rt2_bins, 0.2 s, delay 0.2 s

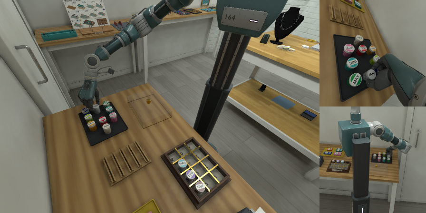R 449 -474 45, -1 1 -100, 92 40 0, 18, tips 15 23 124, 15 69 126, 6 43 74, -10 40 66, -22 39 60. Base. Camera 735 96 586, -61 -38 -69, -56 83 4

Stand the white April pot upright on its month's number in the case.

0 129 128 142 128 128 128 251 128 135 126 129 121 126 128 128 126 128 128 126 129 129 127 128 128 128
